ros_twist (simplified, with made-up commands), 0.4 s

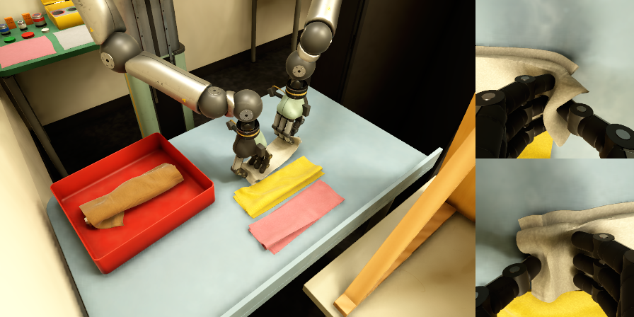R 475 -3 19, 0 6 -100, -5 100 6, 30, tips 0 -22 143, 23 24 146, 0 25 146, -23 25 146. L 457 163 51, 0 -5 -100, -6 100 -5, 3, tips 0 10 144, 23 -9 146, 0 -11 147, -23 -9 146. Base. Camera 984 -413 714, -58 41 -70, 60 80 -2

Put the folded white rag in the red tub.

right_twist: {linear: {x: 0.002, y: 0.008, z: -0.001}, angular: {x: 0.07, y: 0.00, z: 0.00}}
right_gripper: {position: 0.018}
right_thumb: {thumb_x: 0.000, thumb_y: 0.009, thumb_z: 0.000}
right_index: {index_x: 0.000, index_y: -0.009, index_z: 0.000}
right_middle: {middle_x: 0.000, middle_y: -0.009, middle_z: 0.000}
right_ring: {ring_x: 0.000, ring_y: -0.008, ring_z: 0.000}
left_twist: {linear: {x: 0.000, y: 0.000, z: 0.000}, angular: {x: 0.00, y: 0.00, z: 0.00}}
left_gripper: {position: 0.000}
left_thumb: {thumb_x: 0.000, thumb_y: 0.000, thumb_z: 0.000}
left_index: {index_x: 0.000, index_y: 0.000, index_z: 0.000}
left_middle: {middle_x: 0.000, middle_y: 0.000, middle_z: 0.000}
left_ring: {ring_x: 0.000, ring_y: 0.000, ring_z: 0.000}
cmd_vel: {linear: {x: 0.000, y: 0.000}, angular: {z: 0.000}}
